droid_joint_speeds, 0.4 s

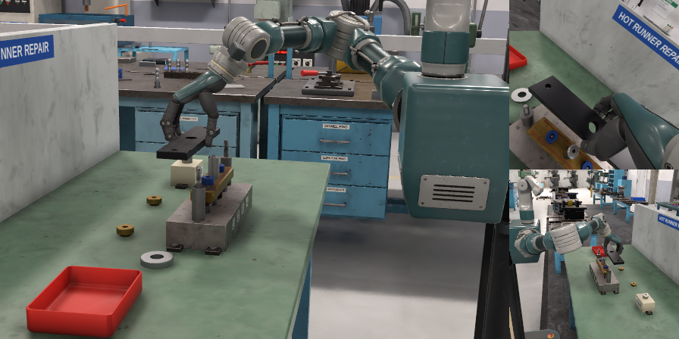R joints 124 57 -110 120 84 -61 58, 507 -118 169, -3 12 -99, 98 20 0, 50, tips 16 15 125, 21 81 125, 4 78 126, -13 75 122, -28 75 109. Torso joints 574. Base. Camera 172 1201 450, 15 -96 -24, -99 -16 2

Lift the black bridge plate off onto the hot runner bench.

[-0.36, -0.25, -0.11, -0.49, -0.17, 0.35, -0.18, 0.64, 0.000, 0.000, 0.000, 0.000, 0.000, 0.000, 0.000, 0.000, 0.000, 0.000, 0.000, 0.000, 0.000, 0.000, 0.000, -0.001, 0.000, 0.000, 0.000]
